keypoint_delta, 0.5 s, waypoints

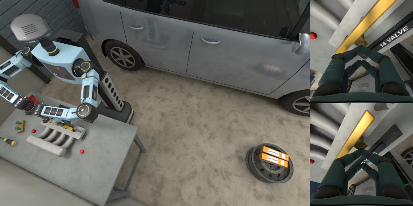R -833 989 455, 19 98 6, -31 0 95, 0, tips 18 -5 132, 19 7 132, -19 7 131, -19 -6 131. L -692 989 403, 18 98 8, -40 0 92, 0, tips 19 5 130, 19 -5 131, -19 -5 131, -19 6 131. Base. Camera 1950, -6 88 47, 100 6 0

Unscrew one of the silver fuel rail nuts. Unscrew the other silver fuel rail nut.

R501500507458500451505500434t500504498i500494497m500495498r500504498 L502500507508500435460500448t500499500i500503498m500503498r500497498 B500500500
